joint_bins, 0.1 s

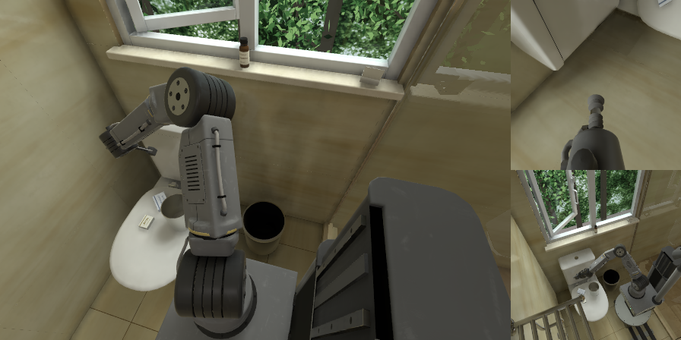R joints -103 -46 -126 108 -118 28 33, 558 -346 358, 61 -43 -67, -20 73 -65, 40. Torso joints 343. Camera -40 79 932, 16 -60 -78, -97 -26 0

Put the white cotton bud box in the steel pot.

129 119 131 125 141 133 124 255 129
